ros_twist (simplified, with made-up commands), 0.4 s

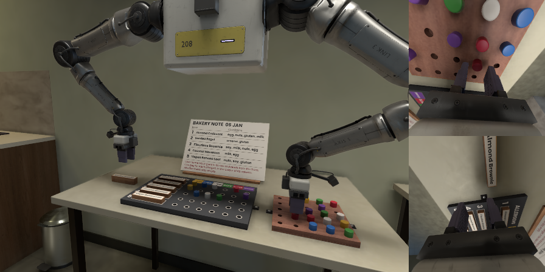R -30 -404 117, 0 0 -100, -100 -4 0, 39. L -13 276 42, 0 0 -100, 100 3 0, 34. Camera 698 223 372, -92 -34 -16, -35 94 2

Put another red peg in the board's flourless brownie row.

right_twist: {linear: {x: 0.000, y: 0.000, z: 0.000}, angular: {x: 0.00, y: 0.00, z: 0.00}}
right_gripper: {position: 0.039}
left_twist: {linear: {x: 0.001, y: 0.002, z: -0.007}, angular: {x: 0.00, y: 0.00, z: 0.00}}
left_gripper: {position: 0.034}
